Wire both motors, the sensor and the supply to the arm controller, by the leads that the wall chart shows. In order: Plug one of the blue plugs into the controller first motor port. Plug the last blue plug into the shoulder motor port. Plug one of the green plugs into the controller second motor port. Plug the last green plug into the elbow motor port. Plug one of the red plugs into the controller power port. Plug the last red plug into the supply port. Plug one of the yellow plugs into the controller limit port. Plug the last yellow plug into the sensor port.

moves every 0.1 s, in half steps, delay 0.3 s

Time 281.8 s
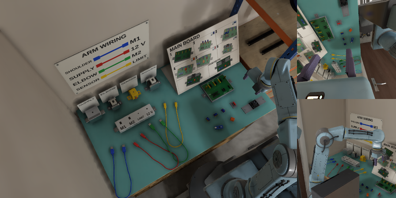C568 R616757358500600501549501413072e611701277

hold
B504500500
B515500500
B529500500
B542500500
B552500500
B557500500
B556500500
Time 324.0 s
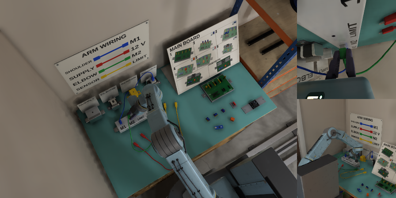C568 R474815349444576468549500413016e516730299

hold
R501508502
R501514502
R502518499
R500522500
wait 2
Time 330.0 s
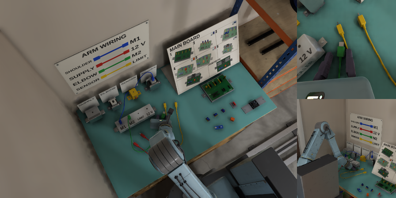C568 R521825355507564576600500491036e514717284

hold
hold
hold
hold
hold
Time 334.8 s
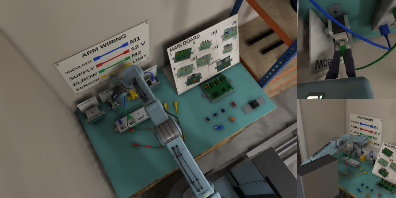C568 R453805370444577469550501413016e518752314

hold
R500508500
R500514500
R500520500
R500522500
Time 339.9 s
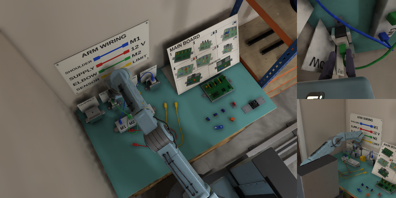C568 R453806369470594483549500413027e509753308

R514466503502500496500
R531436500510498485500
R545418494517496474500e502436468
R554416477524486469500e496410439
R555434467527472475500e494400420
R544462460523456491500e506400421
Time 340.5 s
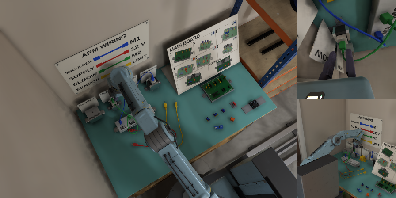C568 R456799370475596486550500413027e510748306

R531486458517446509500e522414435
R525500459514442515500e530428449
R521502457515440517500
R521502457517438520500
R521506457519438519500e553442472
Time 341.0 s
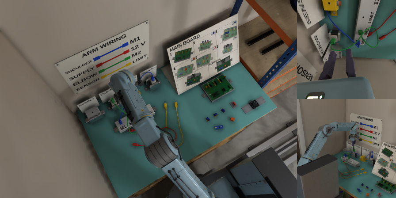C568 R469785360487599503577512437027e513720286

R521506457520440518500e558448479
R520506460523442519500e557456482
R518506461525444518500e553464484
R518508461525448515500e553468487
R518508461527450514500
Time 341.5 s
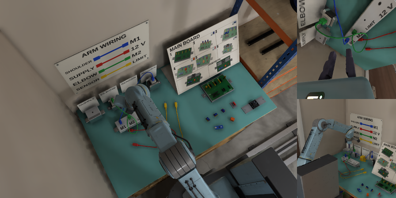C568 R475786349467594508594533491027e527705278

R518508464527452514500
R515510467524458513500
R515514470525462511500
R515514470525466511500
R515514470523466512500
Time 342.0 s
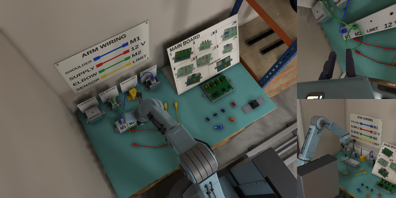C568 R480789338451586511580540543027e540698276

R514518473522468510500
R512518477523472507500
R511520475523474507500
R513520476521476508500
R513520476521476508500
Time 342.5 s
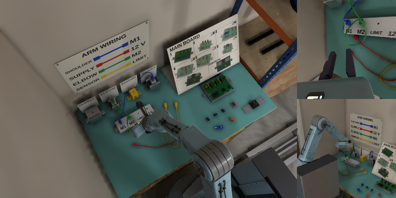C568 R483793331440579513561534571027e548696277

R511520475523474507500
R512524474526474508500e491504505
R512528474528476509500e475506501
R512528474528476509500e469508502
R511526479523480507500e475510508
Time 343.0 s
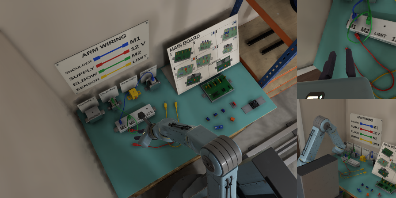C568 R487798325432572514540520589027e555697281

R508524486516486504500
R505518492510492501500
hold
hold
hold
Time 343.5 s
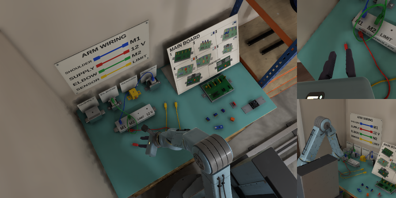C568 R490806318425564515521501598027e548700283

hold
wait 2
R494514501
R485530502500498500500
R479542503
R477546504
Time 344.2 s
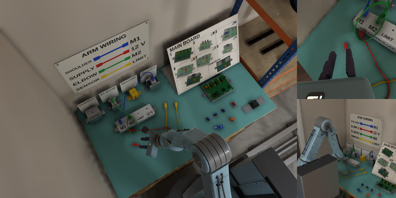C568 R490807318425564515520500598027e548700283

R477550504500498500500
R478550506
R483542506
R488534503
R491524501e476520510
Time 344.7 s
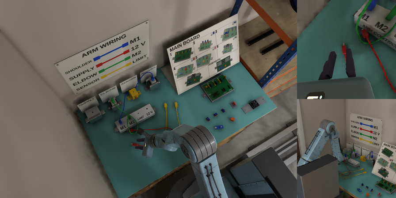C568 R484819320425564514518500598027e540708292

R496516500e478514502
R497508499e487506498
Re496502500
hold
R500500500500500500473
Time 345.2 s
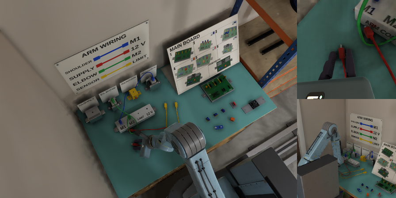C568 R481826320425564514518500598027e532715296

hold
hold
hold
hold
hold
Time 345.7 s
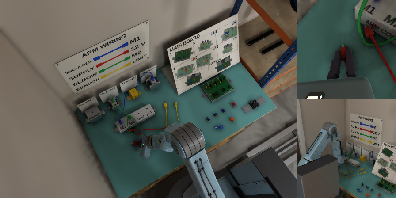C568 R481826320425564514518500598013e532715296

hold
hold
R501482497497500499500
R506460494494504501500
R518434491487510501500
R531420489478516502500
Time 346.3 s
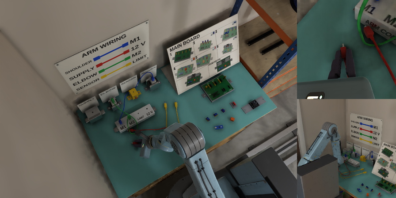C568 R481826320425565514518500598012e532715296

R552422490467524503500
R572430492457532502500
R586440495454534502500
R586446495456534501500
R586450495454534502500
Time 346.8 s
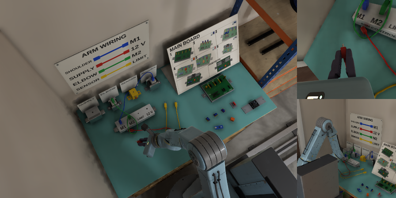C568 R490807318425565512533521592012e545702285

R587450494454536502500
R587450494453536500500
R588448496453536500500
R588448496455538499500
R593446495452540498500
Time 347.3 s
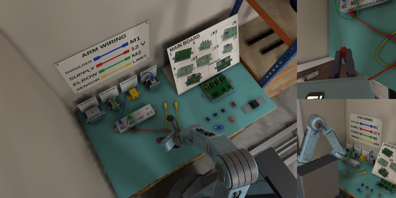C568 R514793316427568508558555560012e563691270

R597444495450540498500
R598444497449542496500
R595444499449544496500
R571456509451544497500
R530480526454540497500
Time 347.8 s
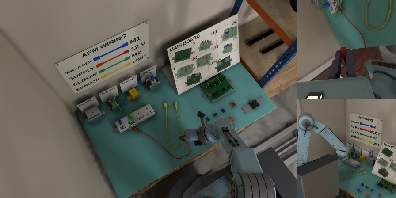C568 R542776314430572503572570501012e571686252

R480508545458538497500
R441528561460536496500
R419538567465534496500e487520575
R412542571465536496500
R412542571467536496500
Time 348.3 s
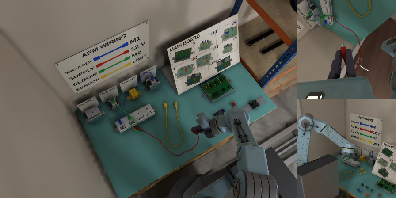C568 R545773322432574499563557447012e571687259

R411542570467534496500
R410544571467536496500
R410544571467536496500
R411542570466536495500
R412542571466536495500e453554570
